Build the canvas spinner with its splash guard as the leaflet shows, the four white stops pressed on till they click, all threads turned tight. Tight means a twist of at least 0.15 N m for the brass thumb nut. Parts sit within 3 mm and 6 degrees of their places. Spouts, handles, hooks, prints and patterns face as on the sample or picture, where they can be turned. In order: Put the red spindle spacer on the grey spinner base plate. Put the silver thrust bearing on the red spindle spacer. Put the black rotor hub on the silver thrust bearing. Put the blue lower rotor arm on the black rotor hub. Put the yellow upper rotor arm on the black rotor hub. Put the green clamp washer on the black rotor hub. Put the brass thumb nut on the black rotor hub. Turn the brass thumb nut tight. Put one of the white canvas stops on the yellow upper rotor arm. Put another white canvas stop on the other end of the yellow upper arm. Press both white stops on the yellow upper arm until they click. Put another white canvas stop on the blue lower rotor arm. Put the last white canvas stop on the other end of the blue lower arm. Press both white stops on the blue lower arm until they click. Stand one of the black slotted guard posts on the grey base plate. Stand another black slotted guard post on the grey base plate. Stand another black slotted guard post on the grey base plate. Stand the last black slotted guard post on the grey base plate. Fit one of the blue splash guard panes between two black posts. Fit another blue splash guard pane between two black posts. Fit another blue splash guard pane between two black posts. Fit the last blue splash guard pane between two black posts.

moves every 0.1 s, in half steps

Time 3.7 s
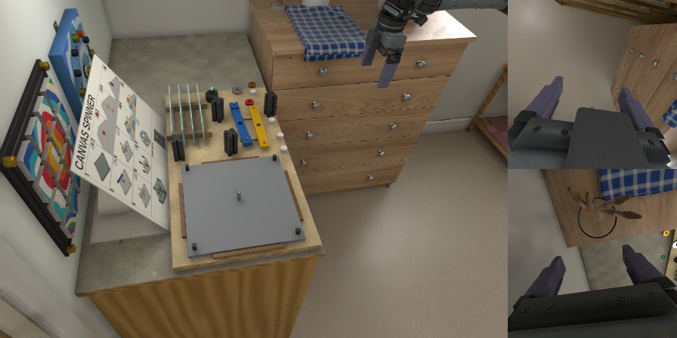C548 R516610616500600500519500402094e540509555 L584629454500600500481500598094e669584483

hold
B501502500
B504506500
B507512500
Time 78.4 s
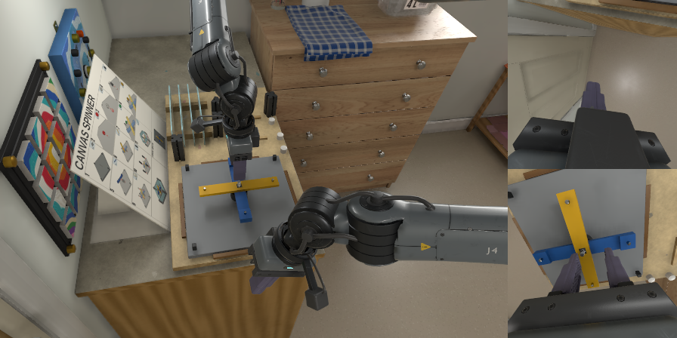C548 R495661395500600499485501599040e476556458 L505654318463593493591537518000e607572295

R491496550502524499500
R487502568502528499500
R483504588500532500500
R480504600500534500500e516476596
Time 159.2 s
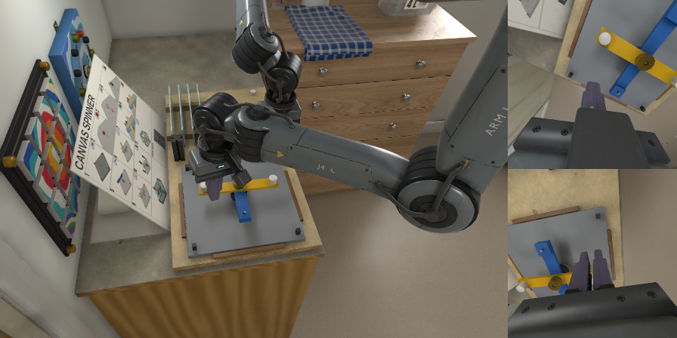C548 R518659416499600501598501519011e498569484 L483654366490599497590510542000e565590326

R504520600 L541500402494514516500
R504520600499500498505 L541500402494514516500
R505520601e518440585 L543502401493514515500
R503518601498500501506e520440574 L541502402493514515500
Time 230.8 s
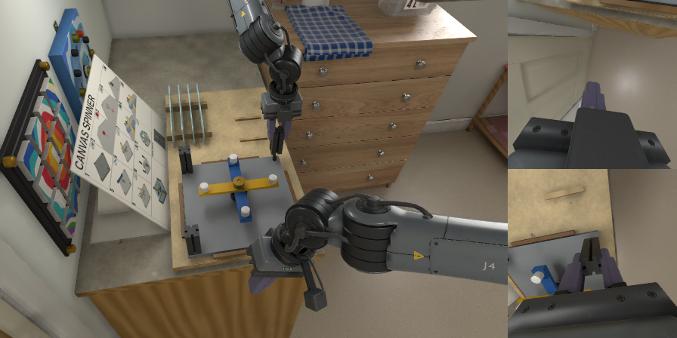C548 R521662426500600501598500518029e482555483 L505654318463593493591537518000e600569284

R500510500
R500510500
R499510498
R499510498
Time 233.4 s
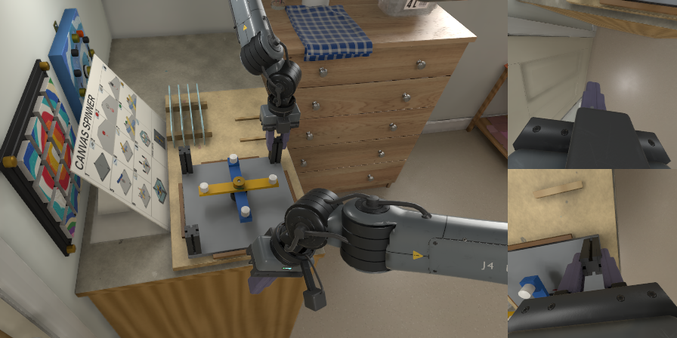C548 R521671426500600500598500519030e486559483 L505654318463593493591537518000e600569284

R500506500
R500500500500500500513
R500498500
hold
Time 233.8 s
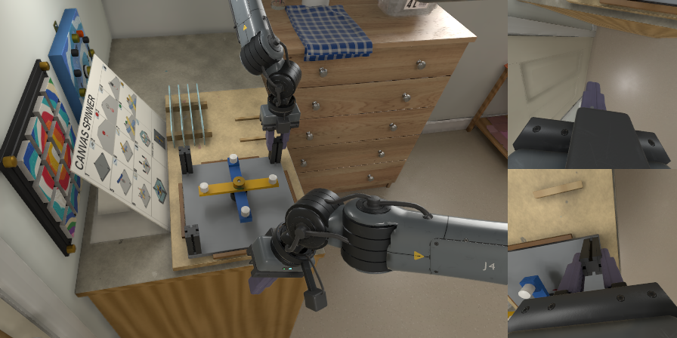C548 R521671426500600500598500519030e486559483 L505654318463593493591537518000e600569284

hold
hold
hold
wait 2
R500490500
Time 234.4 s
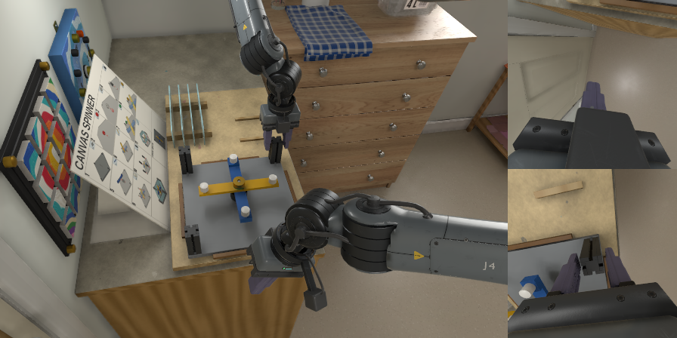C548 R521670426500600500598500519043e486559483 L505654318463593493591537518000e600569284

R500474500
R498456501e489484508
R495444503e486478512
R489438508e489472520
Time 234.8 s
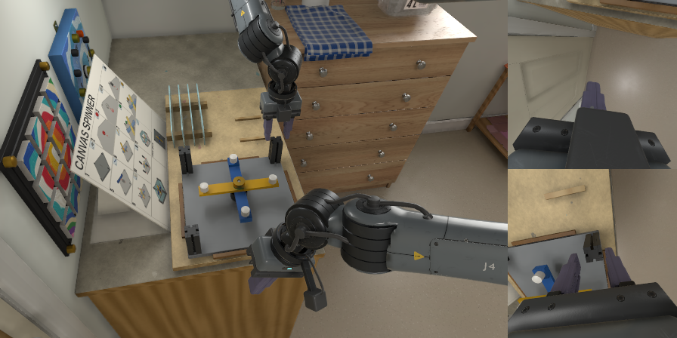C548 R521661426500600500598500519043e484555486 L505654318463593493591537518000e600569284

R483440514500500500497e490468524
R470450524e490460531
R458462534
R442476546
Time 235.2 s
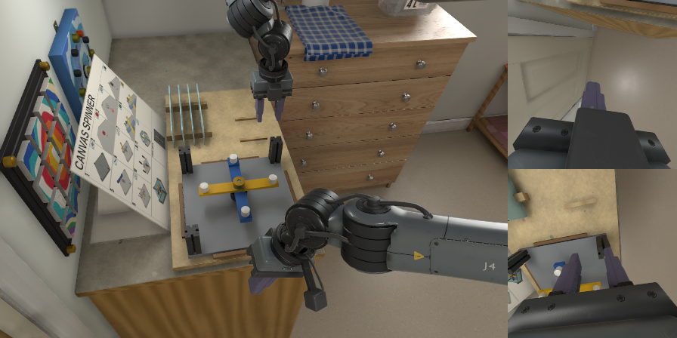C548 R513649433500600500598500519040e482547493 L505654318463593493591537518000e600569284

R430488554502500499491
R422496560
R419502562500500500496
R420504564
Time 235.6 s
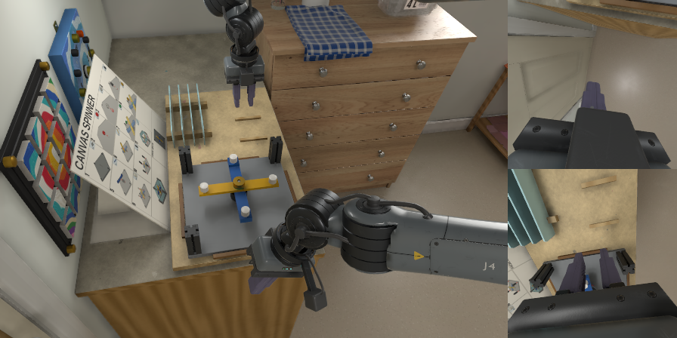C548 R495649446500600500598500518027e486536506 L505654318463593493591537518000e600569284

R419504562500500500496
R419504562e511466526
R419504562500500500496e509472520
R422504563e509478516
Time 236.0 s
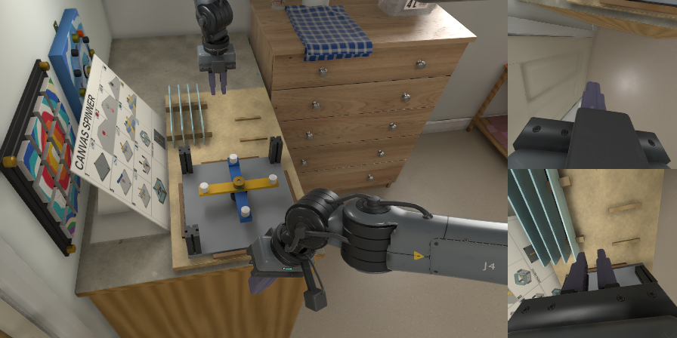C548 R477649460501600500598499518019e489529512 L505654318463593493591537518000e600569284

R427506556e504484509
R440512547e500492503
R454522535
R470536524
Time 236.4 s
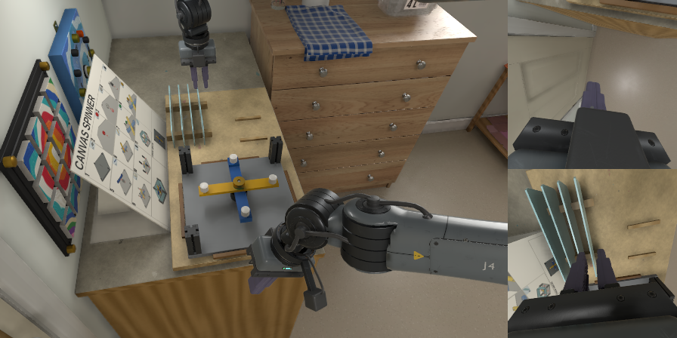C548 R466652469501600500598499518019e489527513 L505654318463593493591537518000e600569284

R482544513501500502497
R495540506
R498528501
R500514500
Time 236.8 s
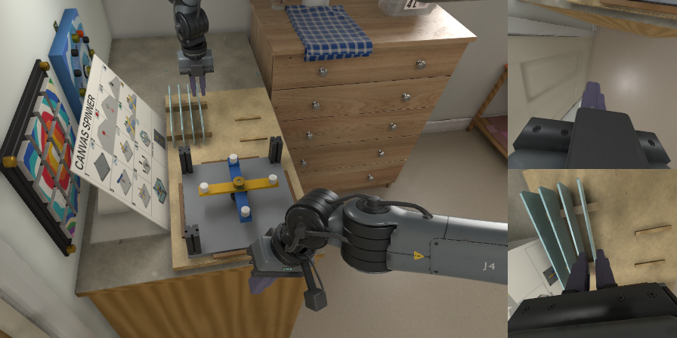C548 R463661470500600501598500519016e487532510 L505654318463593493591537518000e600569284

hold
R500500500
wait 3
R500512500497500500500
R500524500
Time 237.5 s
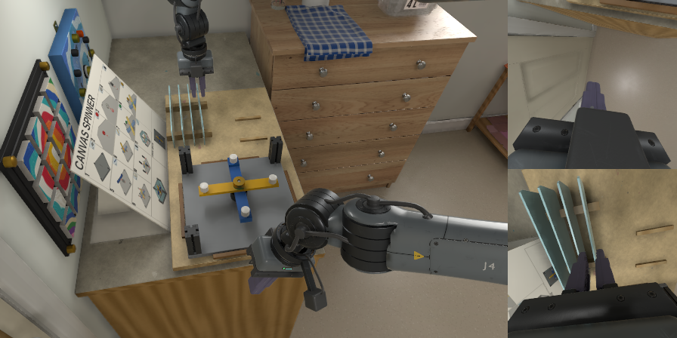C548 R463662470500600500598500518016e487532509 L505654318463593493591537518000e600569284

R503534500
R500538500500498500500
R500540500
R500540500
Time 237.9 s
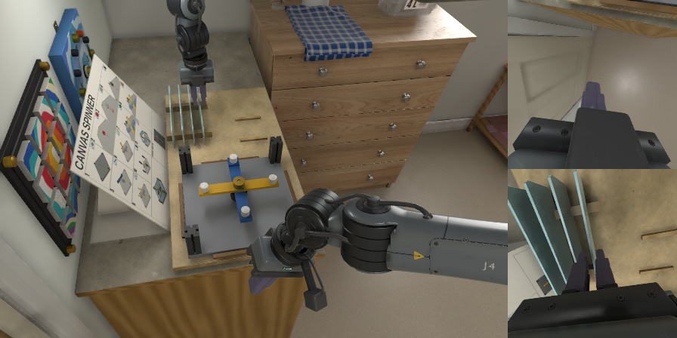C548 R463669470500600499598500519016e486538505 L505654318463593493591537518000e600569284

R500536500
R500526500e493514483
R500514500
hold
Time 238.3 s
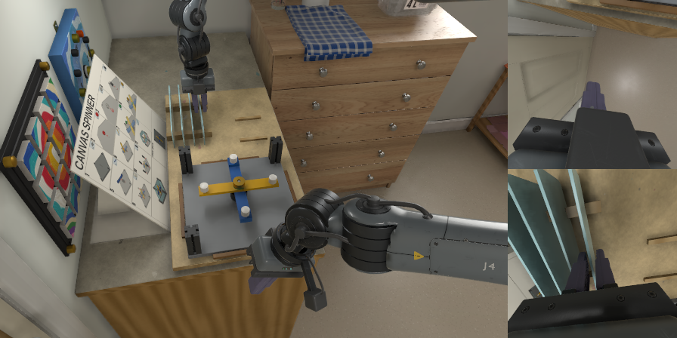C548 R463676470500600499598500519016e485541502 L505654318463593493591537518000e600569284

hold
R501498502500500500484
hold
R500500500
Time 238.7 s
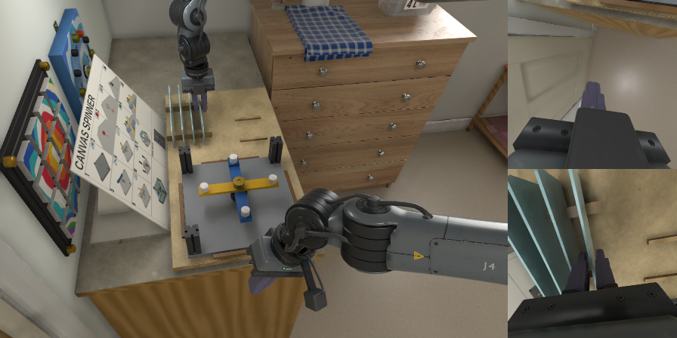C548 R464676471500600499598500519016e485541502 L505654318463593493591537518000e600569284

hold
hold
hold
hold
hold
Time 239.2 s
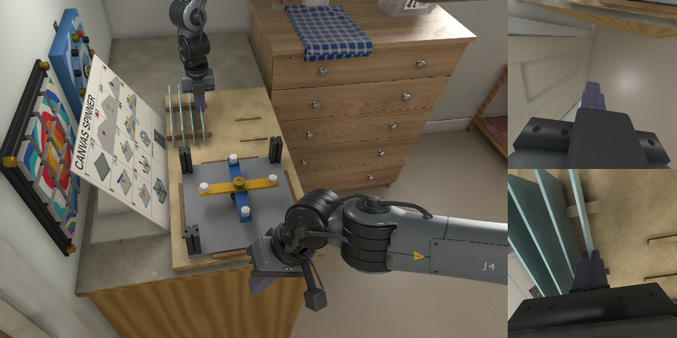C548 R463676470500600499598500519003e485541502 L505654318463593493591537518000e600569284

R500488500
R500472500
R500452500
R500438497
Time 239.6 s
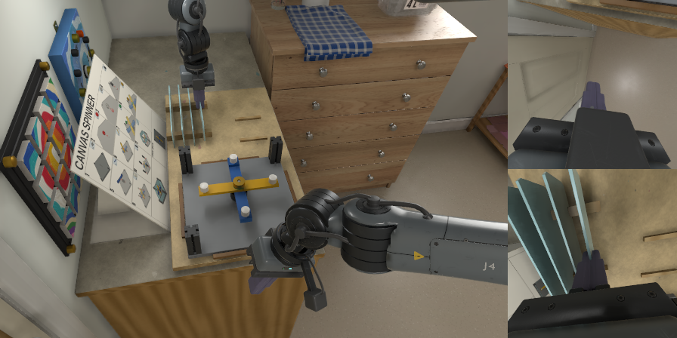C548 R464670470500600499598500519003e486537505 L505654318463593493591537518000e600569284

R505436487
R511444478500498500500
R513460476500488500500
R511476480500476500500
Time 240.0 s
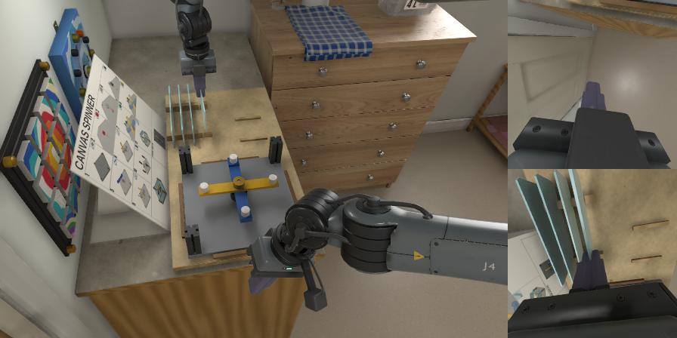C548 R466658467500600500597500523003e488531510 L505654318463593493591537518000e600569284

R511484478500468500500e488488494
R516484474499466498500
R516482467500464500500
R520482462500464500500
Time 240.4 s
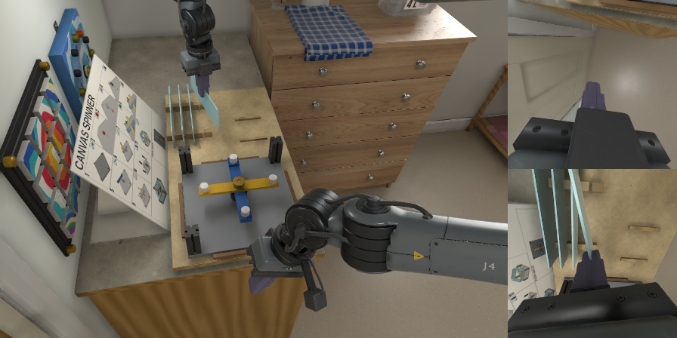C548 R469654461500600499588500547003e485529509 L505654318463593493591537518000e600569284

R522482458500464500500
R521484461502464499500
R521484461500464500500
R521482461500464500500
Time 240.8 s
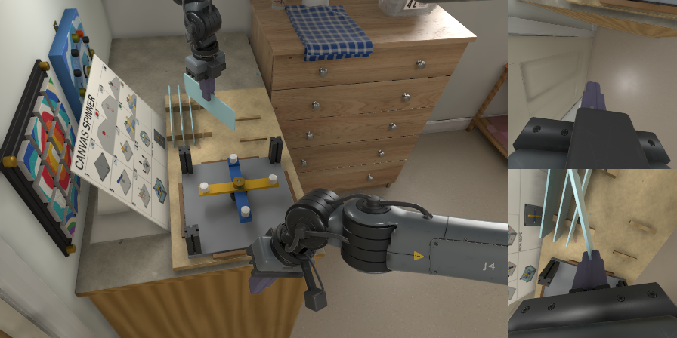C548 R473651453500600500574500567003e482528505 L505654318463593493591537518000e600569284

R523482459499464498500e477494475
R522482458500464500500
R520482459500464500500
R523482459500464500500
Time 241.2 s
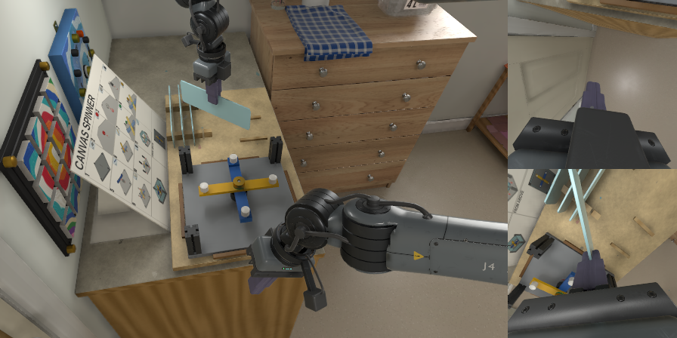C548 R478647444500600500552500585003e477527500 L505654318463593493591537518000e600569284

R520482459500464500500
R523482459500462500500
R523482459500462500500
R521482461500464500500
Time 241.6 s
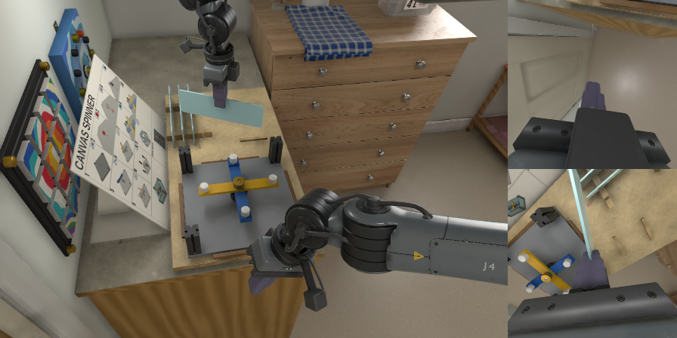C548 R483643435500600500526500597003e473527493 L505654318463593493591537518000e600569284

R520482459500466500500
R520484462500466500500e477494457
R517490468499464498500
R513496476502466499500
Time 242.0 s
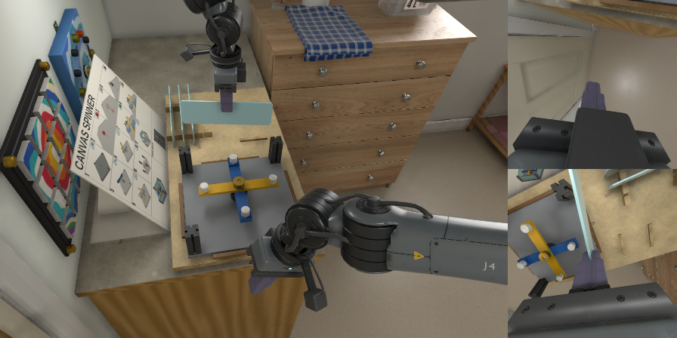C548 R488639426500600500495500600003e469527484 L505654317463593493591537518000e600569284

R514506478500474500500
R512516475500484500500
R509534481
R506548488500498500500e509540489
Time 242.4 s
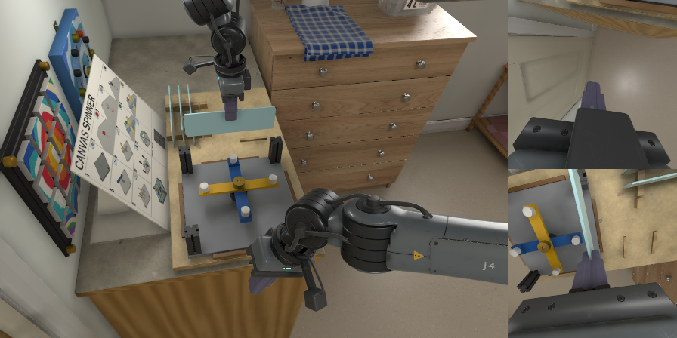C548 R490642421500600500481500598003e467530478 L505654318463593493591537518000e600569284

R503544498e518544505
R500532500
R500516500
R500504500
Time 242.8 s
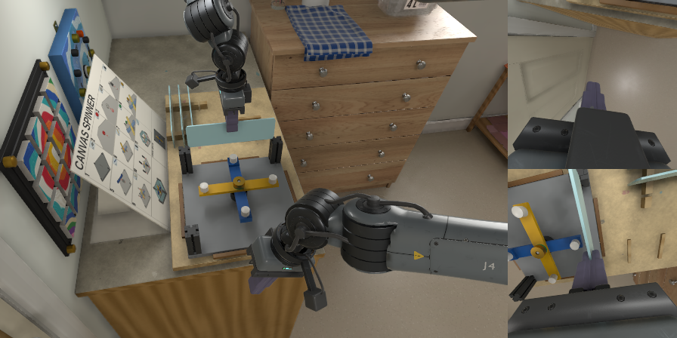C548 R491651420500600500481500598003e470537478 L505654318463593493591537518000e600569284

hold
hold
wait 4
R499502498498500501500
R499504498
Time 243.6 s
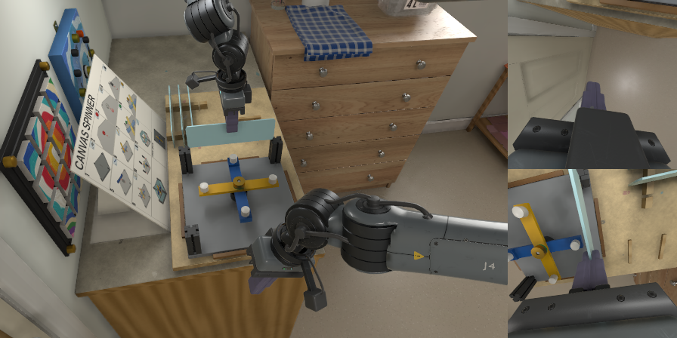C548 R490651420500600500481500598003e470537478 L505654318463593493591537518000e600569284

R500504500
R499506498
R499508498
R500510500
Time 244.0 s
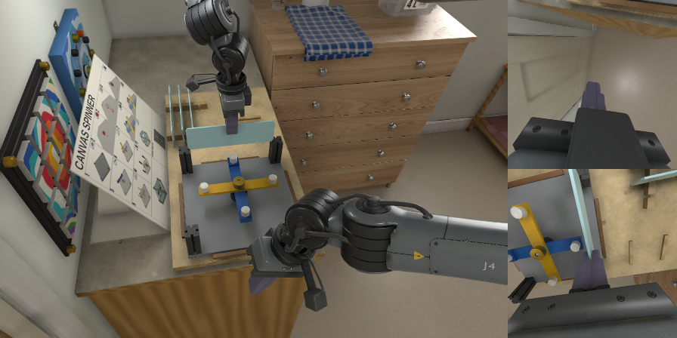C548 R490652420500600500481500598003e470538478 L505654318463593493591537518000e600569284

R500510500
R500510500
R500510500
R500510500
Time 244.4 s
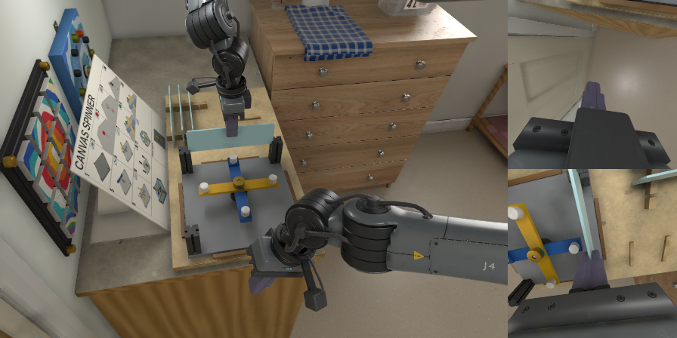C548 R490655420500600500481500598003e470539477 L505654318463593493591537518000e600569284

R500510500
R500508500
R500506500
R500504500
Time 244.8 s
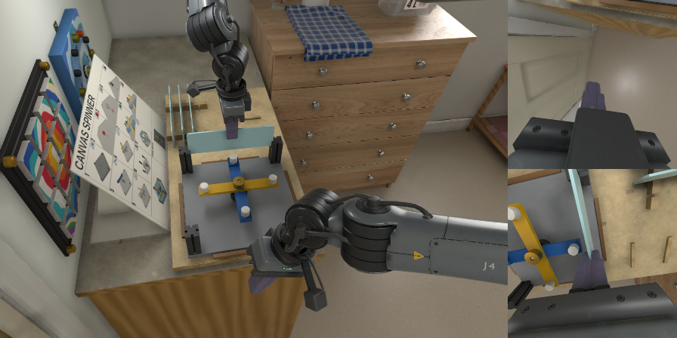C548 R490657420500600500481500598003e471540477 L505654318463593493591537518000e600569284

R500502500
hold
hold
R500512500
R500524500
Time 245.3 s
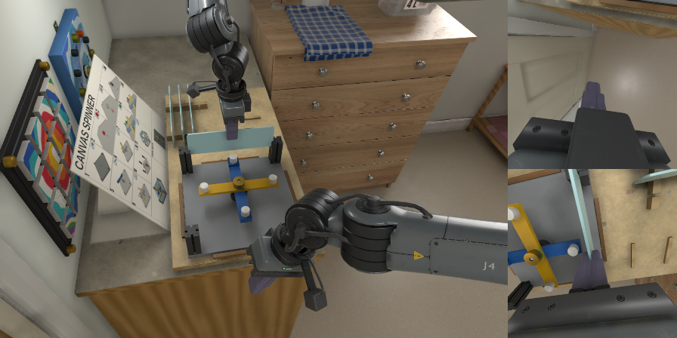C548 R490658420500600500481500598003e471541477 L505654318463593493591537518000e600569284

R500538500
R500544500
R500544497e516532491
R502540499e520534501
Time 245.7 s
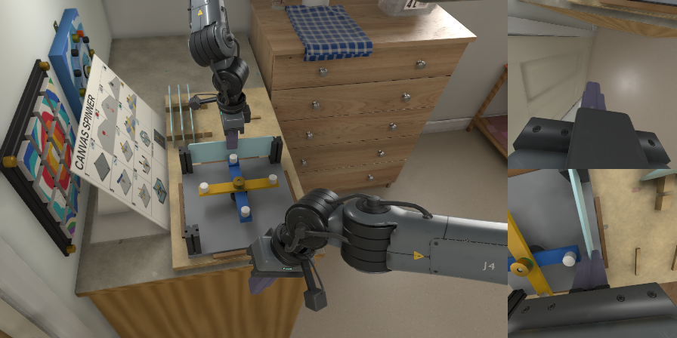C548 R490667420500600500481500598003e473547475 L505654318463593493591537518000e600569284

R500528500e516526501
R500518500500502500500
R499512498
R500510497
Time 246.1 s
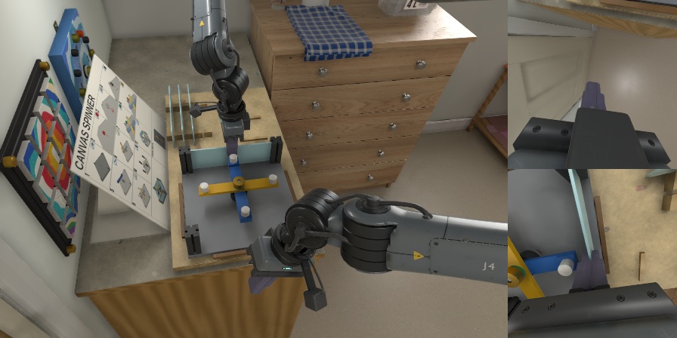C548 R490672420500600500481500598003e476551474 L505654318463593493591537518000e600569284

R499506498
R500504500
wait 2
R500502500
R500500500498500501513
hold
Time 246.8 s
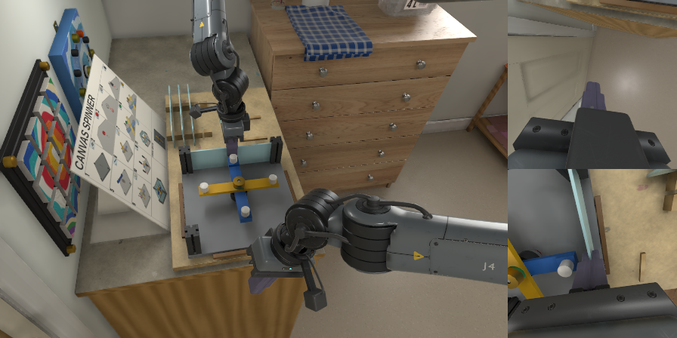C548 R490672420500600500481500598003e476551474 L505654318463593493591537518000e600569284

hold
hold
hold
hold
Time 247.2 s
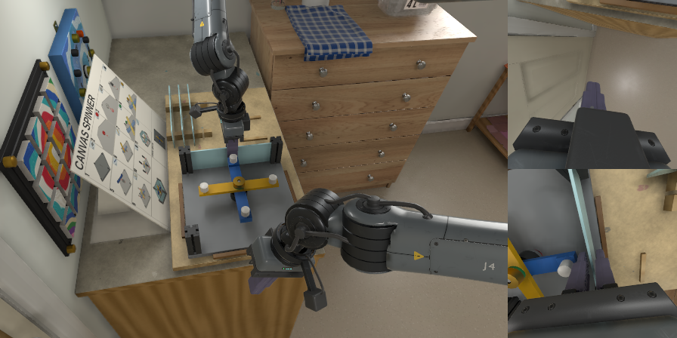C548 R490672420500600499481501598016e476551475 L505654318463593493591537518000e600569284

hold
hold
hold
R500486500
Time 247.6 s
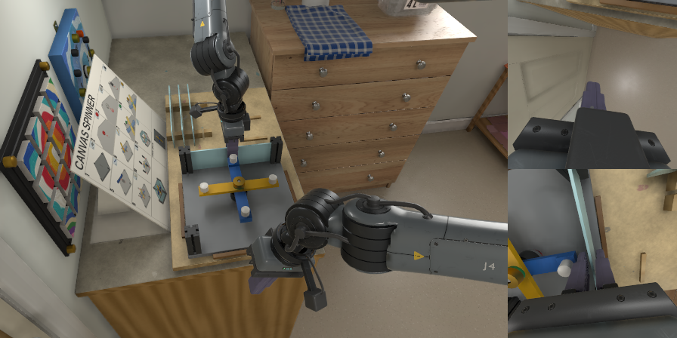C548 R490672420500600499481501598016e476551475 L505654318463593493591537518000e600569284

R500470500
R498450501
R497436502
R491432511
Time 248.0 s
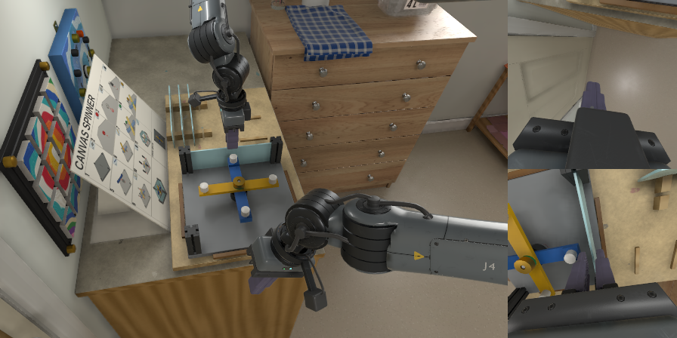C548 R490664420500600499481501598016e474546479 L505654318463593493591537518000e600569284

R487436519
R483452524502504499500
R481468525502510499503
R485480523500522500500
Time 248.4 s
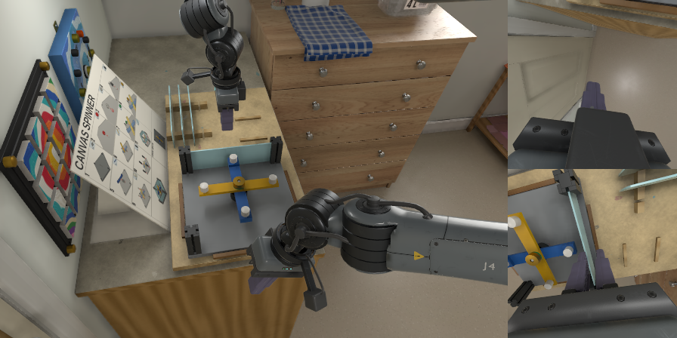C548 R487652425500600500484500599016e473538486 L505654318463593493591537518000e600569284

R486488522500532500506e506486523
R486492522500536500500
R480494524500538500503
R480498531500538500500
